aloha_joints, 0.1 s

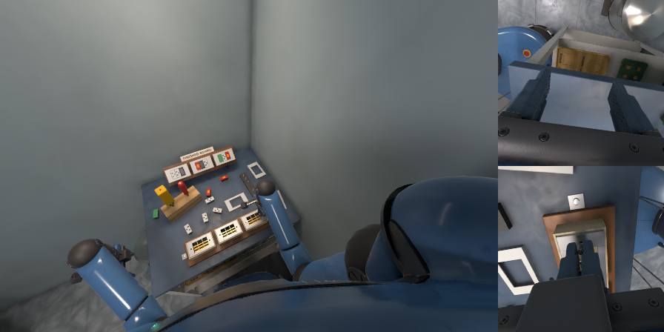R joints -7 -3 113 0 -110 85, 405 -176 81, 0 0 -100, -98 -21 0, 8. L joints 35 -4 117 0 -113 -115, 341 400 94, 0 0 -100, 99 17 0, 72. Torso joints 750. Base. Camera 103 -22 851, 60 -18 -78, -28 -96 0
[0.618, -0.069, 2.034, 0.003, -1.964, -2.015, 0.77, -0.120, -0.057, 1.979, 0.004, -1.922, 1.481, 0.08, 0.750, 0.000, 0.000, 0.000]

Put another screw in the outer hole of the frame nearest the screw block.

[0.618, -0.070, 2.034, 0.003, -1.964, -2.015, 0.77, -0.120, -0.061, 1.967, 0.004, -1.904, 1.481, 0.05, 0.750, 0.000, 0.000, 0.000]
